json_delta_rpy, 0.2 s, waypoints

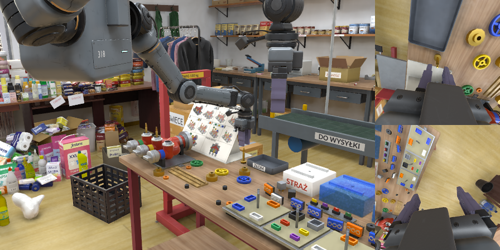R 529 -78 453, 0 0 -100, 0 -100 0, 94. L 372 704 104, 0 0 -100, -54 -84 0, 28. Base. Camera 539 -876 606, -26 93 -25, 96 27 -2

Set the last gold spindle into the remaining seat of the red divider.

{"right": {"position": {"x": 0.2, "y": 0.2, "z": 0.0}}, "left": {"position": {"x": 0.0, "y": 0.0, "z": -27.0}, "rotation": {"roll": 0.1, "pitch": -0.1, "yaw": 0.0}}, "base": {"forward": 0.1, "left": 0.0, "turn_left": 0.0}}
